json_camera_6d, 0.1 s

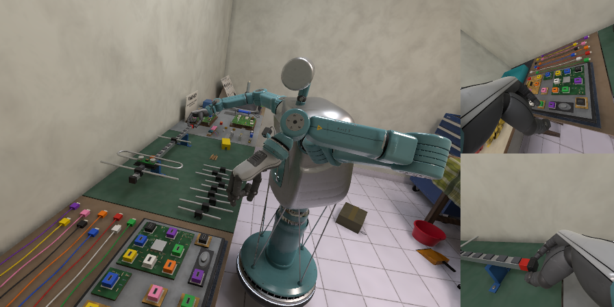R -233 -176 1465, -26 87 -43, -96 -21 16, 19, tips 14 23 124, 15 70 126, 7 43 68. L 30 115 600, -14 89 44, 83 -14 54, 21, tips 15 -22 124, 15 -72 125, 7 -43 74. Base. Camera 1376, 14 -89 -44
{"right": {"position": [-0.233, -0.176, 1.465], "rotation": [-0.046, -0.454, -0.890, -0.965, -0.210, 0.157], "gripper": 0.019, "thumb": [0.014, 0.023, 0.124], "index": [0.015, 0.070, 0.126], "middle": [0.007, 0.043, 0.068]}, "left": {"position": [0.030, 0.115, 0.600], "rotation": [-0.542, -0.434, 0.719, 0.829, -0.138, 0.542], "gripper": 0.021, "thumb": [0.015, -0.022, 0.124], "index": [0.015, -0.072, 0.125], "middle": [0.007, -0.043, 0.074]}, "base": [0.000, 0.000, 0.000]}

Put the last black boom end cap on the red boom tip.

{"right": {"position": [-0.233, -0.177, 1.466], "rotation": [-0.046, -0.454, -0.890, -0.965, -0.210, 0.157], "gripper": 0.019, "thumb": [0.015, 0.023, 0.124], "index": [0.015, 0.070, 0.126], "middle": [0.007, 0.043, 0.073]}, "left": {"position": [0.030, 0.116, 0.600], "rotation": [-0.542, -0.434, 0.719, 0.829, -0.138, 0.542], "gripper": 0.021, "thumb": [0.015, -0.022, 0.124], "index": [0.015, -0.072, 0.126], "middle": [0.007, -0.043, 0.074]}, "base": [0.000, 0.000, 0.000]}
